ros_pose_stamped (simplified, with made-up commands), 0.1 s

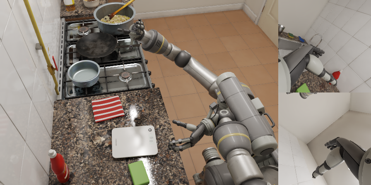R 662 -389 1409, 70 46 55, -70 60 39, 81, tips 13 -10 103, 18 89 104, 3 90 105, -11 90 102, -24 88 86. L 569 44 1254, 92 -39 -11, -39 -92 -4, 81, tips 13 10 103, 18 -89 104, 3 -90 105, -11 -90 102, -24 -88 86. Camera 768 501 2011, -11 -66 -75, -98 17 -1
right_pose: {position: {x: 0.6618, y: -0.3895, z: 1.4094}, orientation: {x: -0.024, y: 0.473, z: 0.449, w: 0.758}}
right_gripper: {position: 0.0806}
right_thumb: {thumb_x: 0.0126, thumb_y: -0.0104, thumb_z: 0.1033}
right_index: {index_x: 0.0177, index_y: 0.0890, index_z: 0.1043}
right_middle: {middle_x: 0.0033, middle_y: 0.0896, middle_z: 0.1053}
right_ring: {ring_x: -0.0105, ring_y: 0.0899, ring_z: 0.1022}
right_little: {little_x: -0.0237, little_y: 0.0878, little_z: 0.0858}
left_pose: {position: {x: 0.5694, y: 0.0441, z: 1.2536}, orientation: {x: 0.727, y: -0.163, z: 0.657, w: 0.120}}
left_gripper: {position: 0.0806}
left_thumb: {thumb_x: 0.0127, thumb_y: 0.0104, thumb_z: 0.1033}
left_index: {index_x: 0.0177, index_y: -0.0890, index_z: 0.1043}
left_middle: {middle_x: 0.0034, middle_y: -0.0895, middle_z: 0.1053}
left_ring: {ring_x: -0.0105, ring_y: -0.0901, ring_z: 0.1021}
left_little: {little_x: -0.0236, little_y: -0.0879, little_z: 0.0857}

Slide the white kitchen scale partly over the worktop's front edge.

right_pose: {position: {x: 0.6741, y: -0.3772, z: 1.3871}, orientation: {x: -0.082, y: 0.516, z: 0.409, w: 0.748}}
left_pose: {position: {x: 0.5696, y: 0.0442, z: 1.2535}, orientation: {x: 0.727, y: -0.163, z: 0.656, w: 0.120}}
